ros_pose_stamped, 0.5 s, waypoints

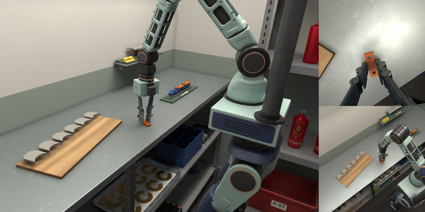R 424 62 23, 1 0 -100, -42 -91 0, 23. Base. Camera -156 963 531, 46 -80 -38, -86 -51 6
pose: {position: {x: 0.4240, y: 0.0617, z: 0.0230}, orientation: {x: -0.976, y: 0.217, z: -0.003, w: 0.001}}
gripper: {position: 0.0231}
base: {forward: 0.0000, left: 0.0000, turn_left: 0.000}

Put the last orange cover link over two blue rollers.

pose: {position: {x: 0.4237, y: 0.0608, z: 0.0400}, orientation: {x: -0.975, y: 0.222, z: -0.003, w: 0.001}}
gripper: {position: 0.0120}
base: {forward: 0.0000, left: -0.0001, turn_left: 0.000}
